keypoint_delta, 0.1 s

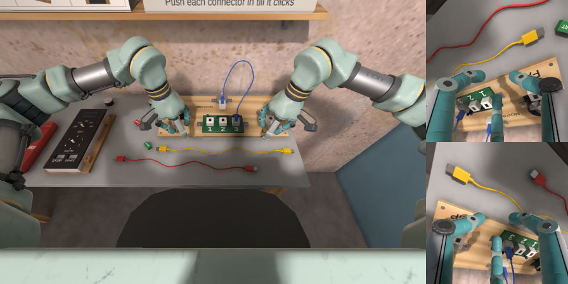R 185 435 355, -19 98 0, -98 -19 0, 43, tips 0 -29 146, 26 15 146, -26 14 147. L -107 432 357, 19 98 0, -98 19 0, 44, tips 0 30 146, 26 -14 147, -26 -15 147. Base. Head 0 54. Camera 520, 0 82 58, 100 0 0

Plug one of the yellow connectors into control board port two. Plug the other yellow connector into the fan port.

R492504494560489500549518501t500500500i500500500m500500500 L510503495449491501443519500t500500500i500501500m500500500 B500500500 E499499
